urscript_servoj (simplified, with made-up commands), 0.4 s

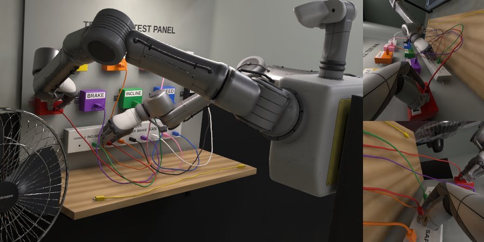R joints 93 21 -115 65 21 0 37, 809 135 105, 69 6 -72, -9 100 0, 5, tips 16 36 134, 17 67 135, 7 47 75, -11 44 68. L joints 104 69 -134 75 21 34 25, 804 364 244, 69 1 -72, -2 100 0, 2, tips 17 -38 133, 18 -65 135, 7 -48 67, -11 -47 60. Torso joints 755. Base. Camera -647 1216 588, 70 -69 -21, -68 -72 10
right: servoj([1.6302, 0.3598, -2.0087, 1.1330, 0.3702, -0.0068, 0.6377])
right: rq_move(242)
right: set_thumb([0.016, 0.036, 0.134])
right: set_index([0.017, 0.067, 0.135])
right: set_middle([0.007, 0.047, 0.075])
right: set_ring([-0.011, 0.044, 0.068])
left: servoj([1.8119, 1.2020, -2.3316, 1.3160, 0.3692, 0.5894, 0.4449])
left: rq_move(250)
left: set_thumb([0.017, -0.038, 0.133])
left: set_index([0.018, -0.065, 0.135])
left: set_middle([0.007, -0.048, 0.067])
left: set_ring([-0.011, -0.047, 0.060])
set_torso([0.755])
set_base([0.000, 0.000, 0.0000])

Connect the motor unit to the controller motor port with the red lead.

right: servoj([1.6724, 0.4415, -1.9771, 1.3201, 0.3309, -0.1101, 0.6662])
right: rq_move(226)
right: set_thumb([0.015, 0.032, 0.134])
right: set_index([0.015, 0.070, 0.136])
right: set_middle([0.007, 0.047, 0.078])
right: set_ring([-0.011, 0.044, 0.072])
left: servoj([1.8033, 1.2823, -2.2389, 1.3805, 0.1991, 0.5641, 0.5565])
left: rq_move(237)
left: set_thumb([0.016, -0.034, 0.133])
left: set_index([0.017, -0.067, 0.134])
left: set_middle([0.007, -0.048, 0.068])
set_base([0.000, 0.000, 0.0002])
